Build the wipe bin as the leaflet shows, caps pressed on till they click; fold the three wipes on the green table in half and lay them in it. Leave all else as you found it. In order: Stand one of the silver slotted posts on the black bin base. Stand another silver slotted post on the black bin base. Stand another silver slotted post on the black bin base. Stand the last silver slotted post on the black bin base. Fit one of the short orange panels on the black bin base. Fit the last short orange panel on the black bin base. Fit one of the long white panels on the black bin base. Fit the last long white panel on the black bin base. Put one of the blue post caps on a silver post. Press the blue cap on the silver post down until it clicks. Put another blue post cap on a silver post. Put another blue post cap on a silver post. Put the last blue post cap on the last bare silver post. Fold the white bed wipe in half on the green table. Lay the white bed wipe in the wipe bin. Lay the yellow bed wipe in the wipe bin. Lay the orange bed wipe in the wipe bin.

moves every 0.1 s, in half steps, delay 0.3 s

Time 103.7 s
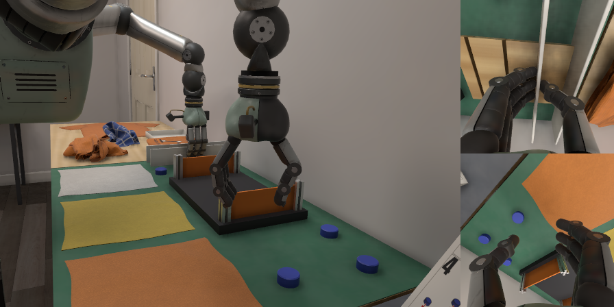C513 R511546379501600500401501516059t500461645i523538647m500538647r477538647e494462310 L472569547500600500456500590001t500511646i523492647m500492648r477492648e408464565

Lt500469479
Lt500470480i500517492r500517492
hold
hold
L499488499
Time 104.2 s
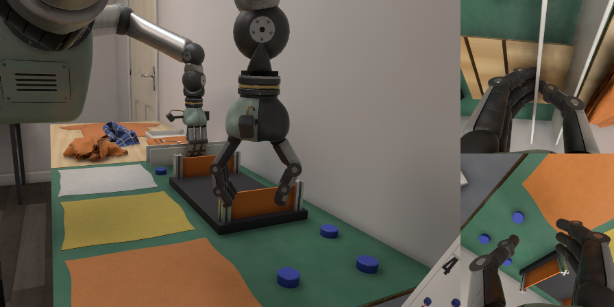C513 R511546379501600500401501516059t500461645i523538647m500538647r477538647e494462310 L472569547500600500456500590000t500508644i523492646m500492646r477492646e408464565

L499476499
L499456499
L497438500
L496432499
L494432495
L495434493e493468493
L495436490
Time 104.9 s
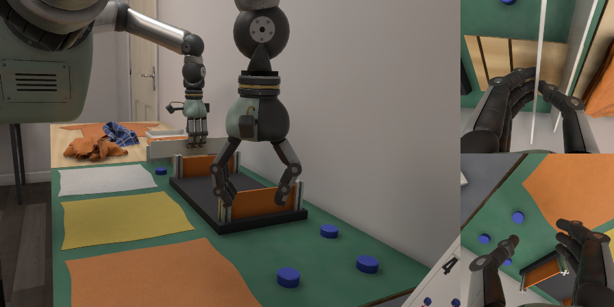C513 R511546379501600500401501516059t500461645i523538647m500538647r477538647e494462310 L472561547501600500456500590000t500508644i523492646m500492646r477492646e405461565

L501452484499510501500
L509472478499522501500
L514486475501528501500
L517494472501532501500
L518498471500532500500
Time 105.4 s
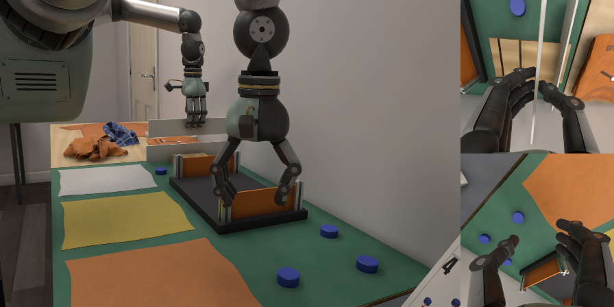C513 R511546379501600500401501516059t500461645i523538647m500538647r477538647e494462310 L471545545500600499459501591000t500508644i523492646m500492646r477492646e402454564

L518498471499532499500
L518498471500530500500
L518500471500530500500e532486486
L520500469500532500500
L518498471500532500500
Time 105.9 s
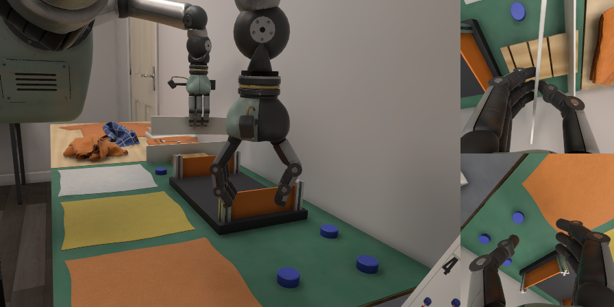C513 R511546379501600500401501516059t500461645i523538647m500538647r477538647e494462310 L476543538500600500486500599000t500508644i523492646m500492646r477492646e409451561

L518498471500530500500
L520498469499532499500
L518500471499532499500
L518500471501530499500
L518498471501530499500
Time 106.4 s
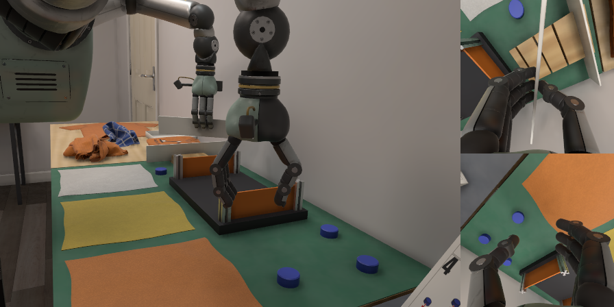C513 R511546379501600500401501516059t500461645i523538647m500538647r477538647e494462310 L482543530499600500516500599000t500508644i523492646m500492646r477492646e418448557

L521498471500532500500
L527500465500532500500
L531500460500530500500e544490469
L533500457500530500500e544490467
L535500459499532499500e544496467
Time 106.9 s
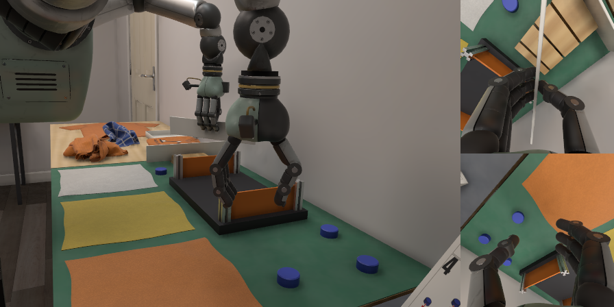C513 R511546379501600500401501516059t500461645i523538647m500538647r477538647e494462310 L488543522500600500544500590000t500508644i523492646m500492646r477492646e426447553

L533502460499532499500e542496465
L533500460501532499500e544496464
L533500460501530499500e542498463
L533500457499530499500
L532502459499530499500
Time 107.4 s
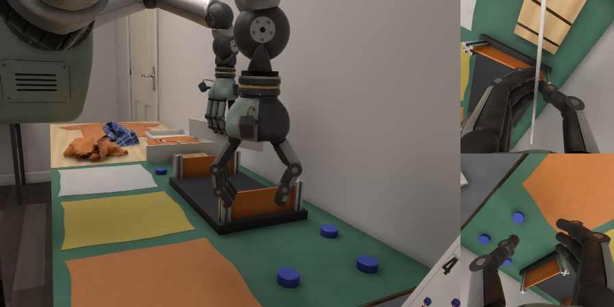C513 R511546379501600500401501516059t500461645i523538647m500538647r477538647e494462310 L498544511499600500569501573000t500508644i523492646m500492646r477492646e437445545

L531500463500530500500
L523500472500524500500t500471481m500518491
L513500482499514499500
L504498493
hold
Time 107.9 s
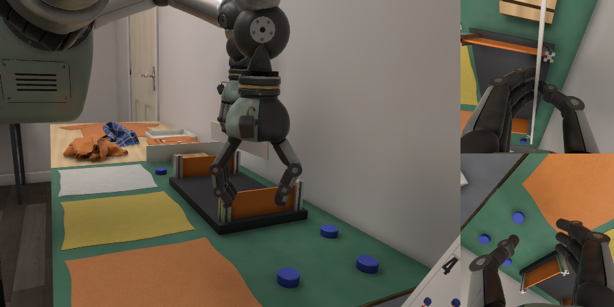C513 R511546379501600500401501516059t500461645i523538647m500538647r477538647e494462310 L508545500499600500587501550000t500508644i523492646m500492646r477492646e448444535

L497498503501500499500
hold
hold
hold
hold
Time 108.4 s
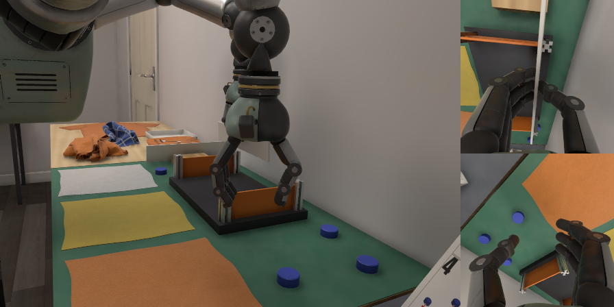C513 R511546379501600500401501516059t500461645i523538647m500538647r477538647e494462310 L510545497500600500590500544000t500508644i523492646m500492646r477492646e449445533

hold
L496498502
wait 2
L500498497499500501500
L504498493
L510498482500500503500
L516500474500500503500
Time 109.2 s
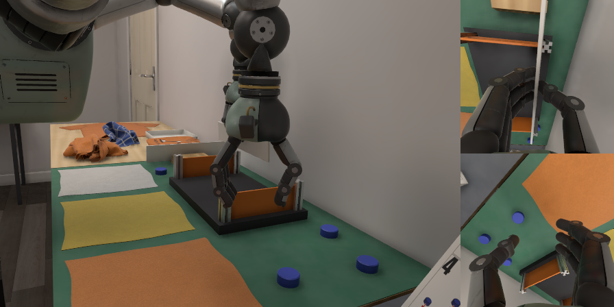C513 R511546379501600500401501516059t500461645i523538647m500538647r477538647e494462310 L510545497500600500590500544000t500508644i523492646m500492646r477492646e449445533

L518500471497500503500
L518500471497500503500
L517500472497500503500
L517500472
L518500471497502503500
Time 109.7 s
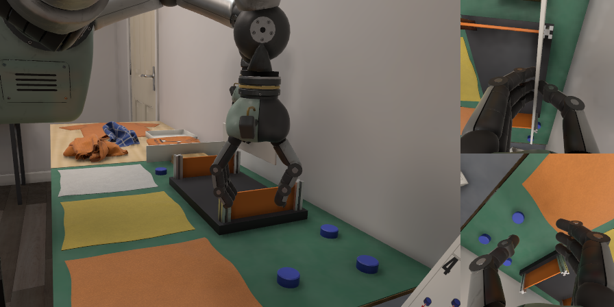C513 R511547379501600500401501516059t500461645i523538647m500538647r477538647e494462310 L514545491497600499590503544000t500508644i523492646m500492646r477492646e454446527

L518500471
L518500471497500503500
L517500472
L516504474499500501500
L513506474
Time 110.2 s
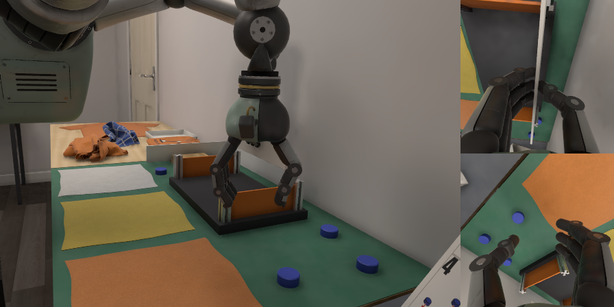C513 R511546379501600500401501516059t500461645i523538647m500538647r477538647e494462310 L520546483494600497590507543000t500508644i523492646m500492646r477492646e460448519

L509506478
L504504487
hold
L497500500500500500500
hold
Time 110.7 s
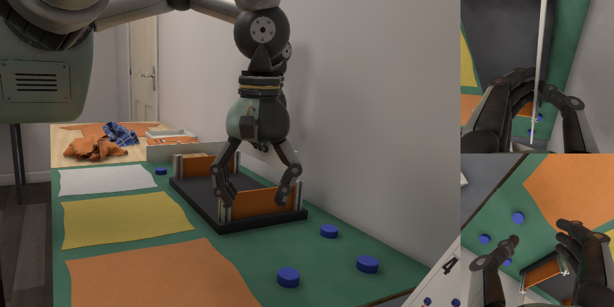C513 R511547379501600500401501516059t500461645i523538647m500538647r477538647e494462310 L524548476493600496590508543000t500508644i523492646m500492646r477492646e465451511

hold
L499498501
hold
L497500500
L497502500
L497504500
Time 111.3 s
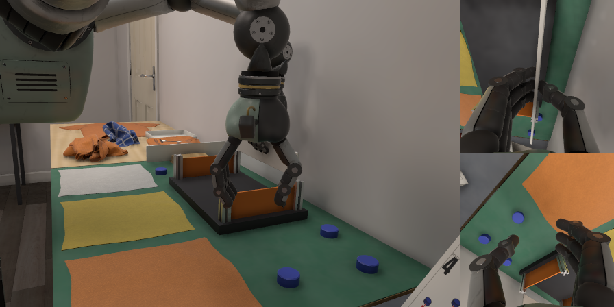C513 R511546379501600500401501516059t500461645i523538647m500538647r477538647e494462310 L524548476492600496590508543000t500508644i523492646m500492646r477492646e465451511

L499506501t500472482m500519490r500518491
L497506500
L496506502
hold
hold
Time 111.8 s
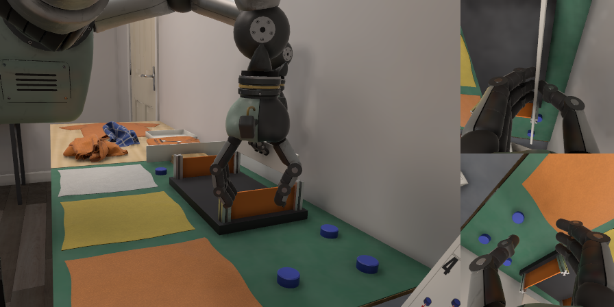C513 R511546379501600500401501516059t500461645i523538647m500538647r477538647e494462310 L524549476492600496590509543000t500508644i523492646m500492646r477492646e465452510

L497498500
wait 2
L497504500
L497510500
L496516502
L497518503
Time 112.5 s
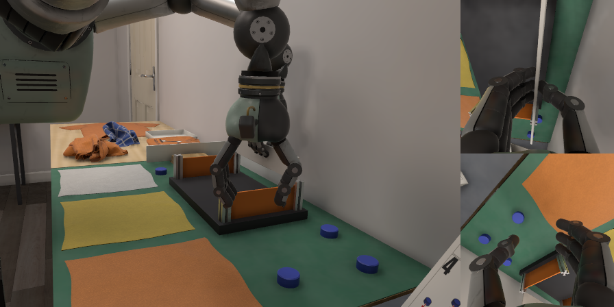C513 R511546379501600500401501516059t500461645i523538647m500538647r477538647e494462310 L524550476492600496590508543000t500508645i523492646m500492646r477492646e466453511

L499520501e507508490
L497522500
L496522499
L497524500
L499526501
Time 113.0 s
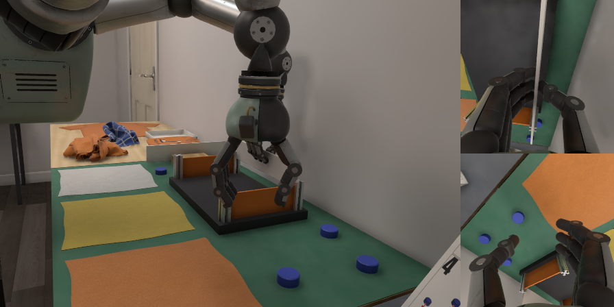C513 R511546379501600500401501516059t500461645i523538647m500538647r477538647e494462310 L524555476492600496590509543000t500508645i523492646m500492646r477492646e466455510

L499524501
L497518500
L497514500
L496512502
L496510502
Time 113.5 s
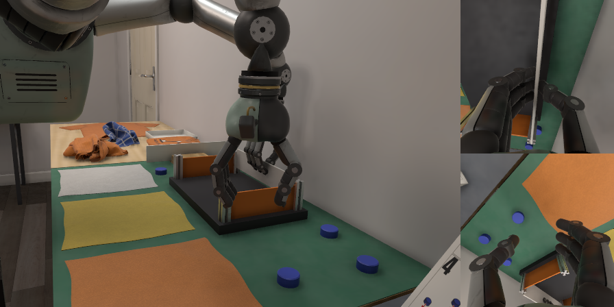C513 R511546379501600500401501516059t500461645i523538647m500538647r477538647e494462310 L524562476492600496590509543000t500508645i523492646m500492646r477492646e468459510

L497506500
L497504500
hold
hold
Lt500485492i500509496m500510495r500509496
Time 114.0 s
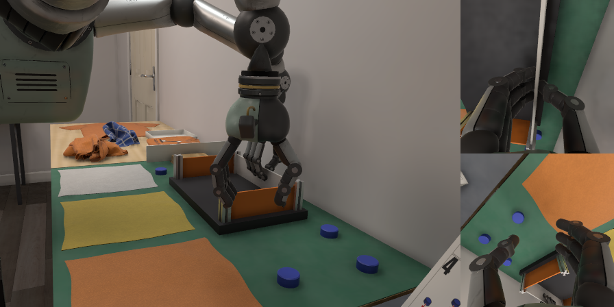C513 R511546379501600500401501516059t500461645i523538647m500538647r477538647e494462310 L524566476492600496590508543000t500508644i523492646m500492646r477492646e468461510

Lt500499500i500501500m500501500r500501500
Lt500501500i500499500m500499500r500499500
hold
Lt500500499i500499500m500499500r500499500
Lt500501500i500499500
Lt500505500i500495500m500495500r500495500
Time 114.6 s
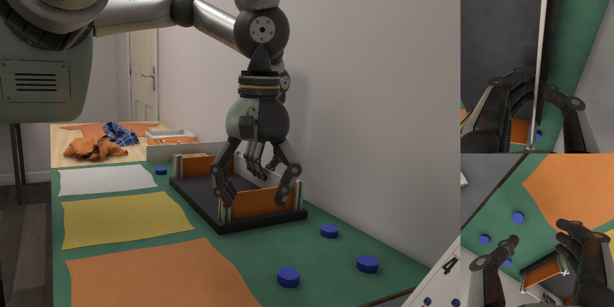C513 R511546379501600500401501516059t500461645i523538647m500538647r477538647e494462310 L524566476493600496590508543002t500510645i523490647m500490647r477490647e468461510

Lt500510500i500491500m500491500r500490500
Lt500512500i500491500m500491500r500490500
Lt500508500i500494500r500494500
hold
Lt500501500
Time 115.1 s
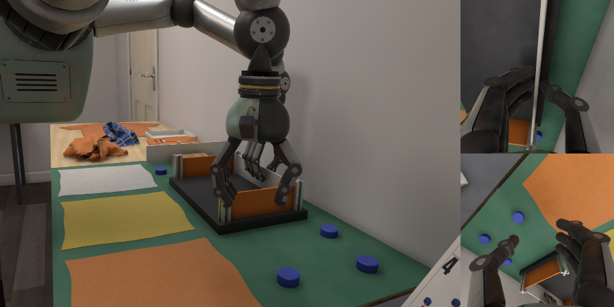C513 R511546379501600500401501516059t500461645i523538647m500538647r477538647e494462310 L524566476492600496590509543014t500516645i523484647m500484647r477484647e468462510

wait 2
L499488501
L499472501
L496446502
L493430505500498500500
L485436519500490500500
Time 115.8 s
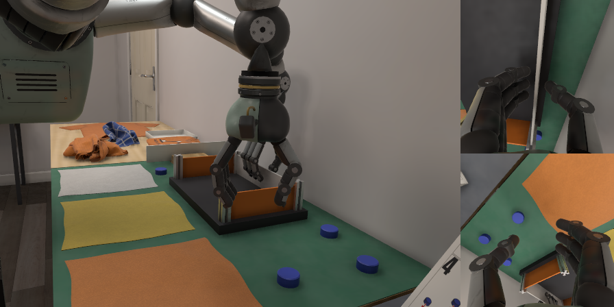C513 R511546379501600500401501516059t500461645i523538647m500538647r477538647e494462310 L524566476492600496590509543024t500522645i523480647m500480647r477480647e468461510

L475454537500480500500
L463476553501472499500
L455492562503468500500
L452498565501466501500
L454498566501464501500e459496560
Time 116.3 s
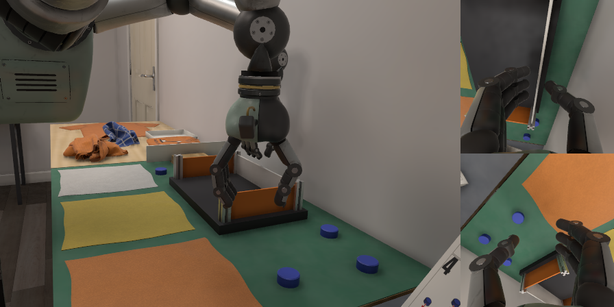C513 R511546379501600500401501516059t500461645i523538647m500538647r477538647e494462310 L522551480493600496586508550024t500522645i523480647m500480647r477480647e463452516

L454500563501464499500
L454498563501466499500
L452498565501466501500
L454498566501466501500
L452500565503466500500
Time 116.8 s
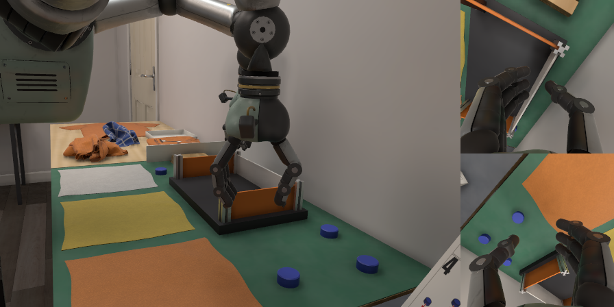C513 R511546379501600500401501516059t500461645i523538647m500538647r477538647e494462310 L510550497495600496566506575024t500522645i523480647m500480647r477480647e452451534

L452500565503466500500
L454500563503466500500
L454498563503466500500e447504538
L452498565501466499500e444502535
L455498565501466499500e444504533
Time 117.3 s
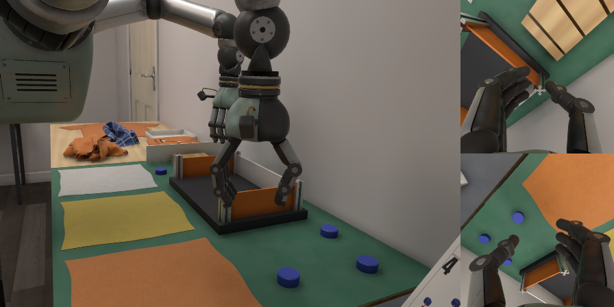C513 R511546379501600500401501516059t500461645i523538647m500538647r477538647e494462310 L498550514497600496539505592024t500522645i523480647m500480647r477480647e437453548

L454500563503464500500e443508530
L452500565501466501500e442510528
L452498565501466501500e442508526
L455498565503466500500
L454500563503466500500
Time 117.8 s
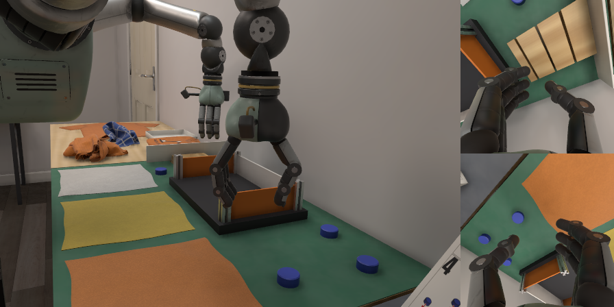C513 R511546379501600500401501516059t500461645i523538647m500538647r477538647e494462310 L486550531499600497507503600024t500522645i523480647m500480647r477480647e421454558

L454500563503466500500
L455500562503466500500
L456506560503466500500
L467526546501474499500
L476548530501484499500
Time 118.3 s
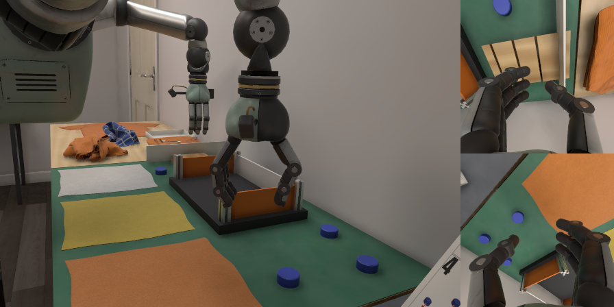C513 R511546379501600500401501516059t500461645i523538647m500538647r477538647e494462310 L473551549499600499475501597024t500522645i523480647m500480647r477480647e405458564

L489566515e502520504
L496572504501498501500
L499556499
L499534499
L497514497
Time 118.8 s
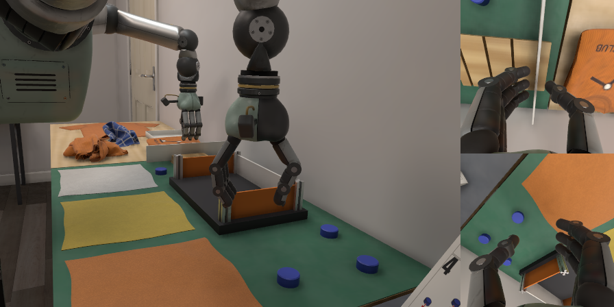C513 R511546379501600500401501516059t500461645i523538647m500538647r477538647e494462310 L466560560500600500456500590024t500522645i523480647m500480647r477480647e397464567

hold
L499498499
hold
hold
hold
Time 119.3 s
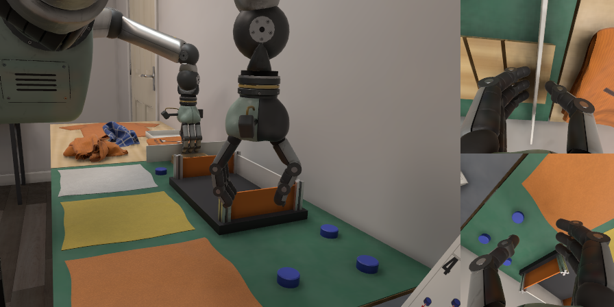C513 R511546379501600500401501516059t500461645i523538647m500538647r477538647e494462310 L466569560500600500456500590024t500522645i523480647m500480647r477480647e399467567

L499498499
L500498497
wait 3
Lt500496500i500503500m500504500r500504500
Lt500495500i500505500m500505500r500505500
Lt500495500m500505500r500505500
Lt500495500i500505500m500506500r500505500
